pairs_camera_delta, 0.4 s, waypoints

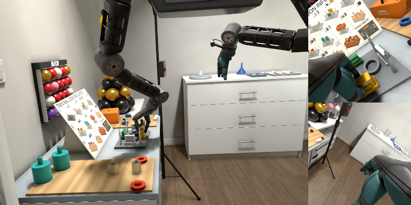R 335 -129 1187, 5 97 22, 7 -22 97, 96, tips 15 -12 123, 21 106 124, 4 106 125, -13 107 122. L -62 150 1290, 7 97 21, 100 -5 -8, 8, tips 14 -32 124, 16 -65 126, 7 -45 63, -10 -44 56. Base. Camera 476, -6 -97 -22

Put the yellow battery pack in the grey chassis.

R: position x=+1 y=+0 z=+1 rotation rx=+0.0 ry=-0.5 rz=-0.1 | L: position x=-1 y=-23 z=-10 rotation rx=-0.7 ry=-0.3 rz=-0.1 grip=+11 thumb thumb_x=+1 thumb_y=+11 thumb_z=+0 index index_x=+0 index_y=-11 index_z=+0 middle middle_x=+0 middle_y=+1 middle_z=+6 ring ring_x=+0 ring_y=+2 ring_z=+5 | base forward=+0 left=+0 turn_left=-0.1
